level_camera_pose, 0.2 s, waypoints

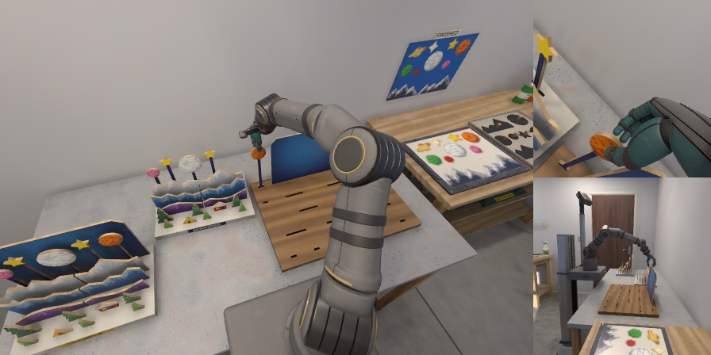R -31 548 613, 3 100 -9, -31 10 94, 16, tips 12 25 104, 17 54 105, 3 54 105. Base. Head -18 49. Camera 760, 0 75 66, 100 0 0
R492637403503600491469510594016t500500500i500500500m500500500 B500500500 E500500

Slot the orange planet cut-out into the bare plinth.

R492640403503600491469510594016t500501500
